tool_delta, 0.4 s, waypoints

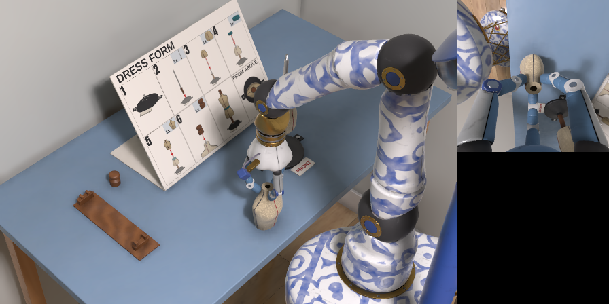R 87 1178 1095, 0 100 -1, -37 1 93, 27, tips 0 -20 147, 19 11 146, -19 11 146. Base. Camera 1288, 0 70 72, 100 0 0

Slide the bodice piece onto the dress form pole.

R500500500500500500481t500514494i484491492m516490492 B500500500
